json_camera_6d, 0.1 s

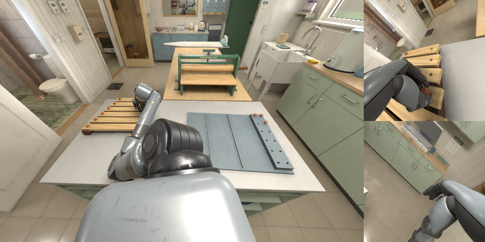R 540 237 115, 0 71 70, 99 -8 9, 96, tips 17 -13 122, 29 106 123, 6 107 125, -18 107 121. L -251 -68 791, 0 71 70, 70 50 -51, 17, tips 17 -31 124, 25 -64 125, 6 -65 124, -14 -43 57. Base. Head 83 45. Camera 586, 0 -71 -70
{"right": {"position": [0.540, 0.237, 0.115], "rotation": [-0.120, -0.699, 0.705, 0.993, -0.084, 0.086], "gripper": 0.096, "thumb": [0.017, -0.013, 0.122], "index": [0.029, 0.106, 0.123], "middle": [0.006, 0.107, 0.125], "ring": [-0.018, 0.107, 0.121]}, "left": {"position": [-0.251, -0.068, 0.791], "rotation": [0.717, -0.489, 0.497, 0.697, 0.504, -0.510], "gripper": 0.017, "thumb": [0.017, -0.031, 0.124], "index": [0.025, -0.064, 0.125], "middle": [0.006, -0.065, 0.124], "ring": [-0.014, -0.043, 0.057]}, "base": [0.000, 0.000, 0.000], "head": [1.451, 0.781]}

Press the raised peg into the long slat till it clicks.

{"right": {"position": [0.540, 0.237, 0.115], "rotation": [-0.120, -0.699, 0.705, 0.993, -0.085, 0.086], "gripper": 0.096, "thumb": [0.017, -0.013, 0.122], "index": [0.029, 0.106, 0.124], "middle": [0.006, 0.107, 0.125], "ring": [-0.018, 0.107, 0.121]}, "left": {"position": [-0.251, -0.068, 0.791], "rotation": [0.717, -0.489, 0.497, 0.697, 0.505, -0.510], "gripper": 0.019, "thumb": [0.017, -0.029, 0.124], "index": [0.025, -0.065, 0.125], "middle": [0.006, -0.065, 0.124], "ring": [-0.014, -0.042, 0.060]}, "base": [0.000, 0.000, 0.000], "head": [1.450, 0.781]}
